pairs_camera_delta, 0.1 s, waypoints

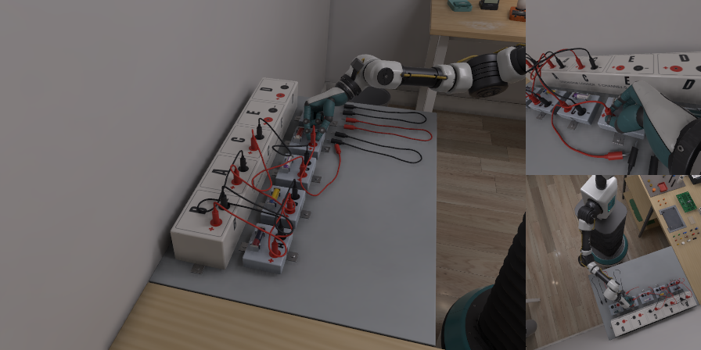R 132 -103 1249, -18 98 -11, -96 -15 23, 0, tips 16 37 125, 16 58 126, 7 45 63, -10 43 56, -22 42 51. Base. Camera 1576, -2 -78 -63

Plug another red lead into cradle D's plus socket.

position x=+0 y=+2 z=+1 rotation rx=+0.1 ry=+0.7 rz=+0.5 thumb thumb_x=+0 thumb_y=-1 thumb_z=+0 index index_x=+0 index_y=+1 index_z=+0 middle middle_x=+0 middle_y=+0 middle_z=+1 ring ring_x=+0 ring_y=+0 ring_z=+0 little little_x=+1 little_y=-1 little_z=+0 | base forward=+0 left=+0 turn_left=+0.0
